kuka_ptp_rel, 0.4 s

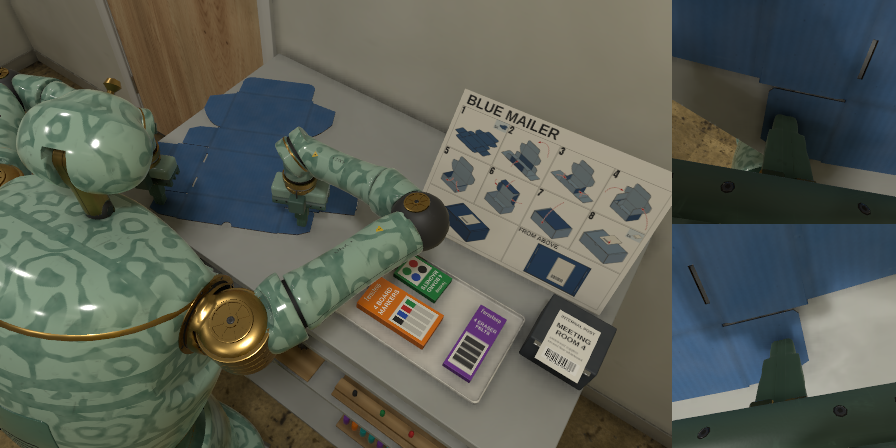R joints 120 34 -106 114 -113 92 -147, 496 -121 795, 0 1 -100, 31 -95 -1, 0. L joints 106 53 -90 140 122 -109 139, 393 187 795, 0 -1 -100, 31 -95 1, 0. Torso joints 143. Base. Camera -92 -504 1701, 54 28 -80, 48 -88 2

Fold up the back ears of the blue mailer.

R: PTP_REL {A1 -0.28, A2 4.91, A3 0.79, A4 11.17, A5 -3.34, A6 1.71, A7 17.86}
L: PTP_REL {A1 -1.43, A2 -1.71, A3 1.88, A4 -4.71, A5 1.01, A6 -1.54, A7 -14.20}
